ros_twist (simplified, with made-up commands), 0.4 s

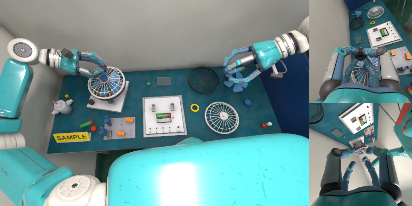R 352 -159 297, 0 74 -67, -25 65 72, 39, tips 0 -26 123, 26 0 123, 0 26 123, -26 0 123. L 453 278 254, 0 -86 -51, -92 -20 33, 18, tips 0 16 120, 15 0 120, 0 -16 120, -16 0 120. Base. Camera 110 109 694, 38 -3 -93, -12 -99 -2

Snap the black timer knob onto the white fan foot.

right_twist: {linear: {x: 0.035, y: 0.108, z: 0.025}, angular: {x: 0.70, y: -0.26, z: 0.17}}
right_gripper: {position: 0.039}
right_thumb: {thumb_x: 0.000, thumb_y: 0.000, thumb_z: 0.000}
right_index: {index_x: 0.000, index_y: 0.000, index_z: 0.000}
right_middle: {middle_x: 0.000, middle_y: 0.000, middle_z: 0.000}
right_ring: {ring_x: 0.000, ring_y: 0.000, ring_z: 0.000}
left_twist: {linear: {x: -0.097, y: -0.199, z: 0.103}, angular: {x: -0.87, y: -0.28, z: -0.08}}
left_gripper: {position: 0.003}
left_thumb: {thumb_x: 0.000, thumb_y: 0.000, thumb_z: 0.000}
left_index: {index_x: 0.000, index_y: 0.000, index_z: 0.000}
left_middle: {middle_x: 0.000, middle_y: 0.000, middle_z: 0.000}
left_ring: {ring_x: 0.000, ring_y: 0.000, ring_z: 0.000}
cmd_vel: {linear: {x: 0.000, y: 0.000}, angular: {z: 0.000}}
